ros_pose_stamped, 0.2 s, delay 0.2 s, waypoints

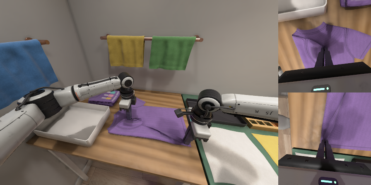R 435 -172 799, 0 -1 -100, 100 -2 0, 5. L 528 143 798, 1 0 -100, 100 -1 1, 4. Base. Head 10 35. Camera 156 15 1257, 81 14 -57, 18 -98 0
right_pose: {position: {x: 0.4346, y: -0.1716, z: 0.7986}, orientation: {x: 0.712, y: 0.702, z: 0.000, w: 0.003}}
right_gripper: {position: 0.0048}
left_pose: {position: {x: 0.5285, y: 0.1435, z: 0.7983}, orientation: {x: 0.712, y: 0.702, z: 0.002, w: 0.005}}
left_gripper: {position: 0.0045}
base: {forward: 0.0000, left: 0.0000, turn_left: 0.000}
head: {pan: 0.177, tilt: 0.611}

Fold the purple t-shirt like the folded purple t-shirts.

right_pose: {position: {x: 0.4101, y: -0.1717, z: 0.7963}, orientation: {x: 0.712, y: 0.702, z: -0.005, w: -0.001}}
right_gripper: {position: 0.0065}
left_pose: {position: {x: 0.5022, y: 0.1443, z: 0.7961}, orientation: {x: 0.713, y: 0.702, z: 0.000, w: 0.003}}
left_gripper: {position: 0.0062}
head: {pan: 0.179, tilt: 0.610}
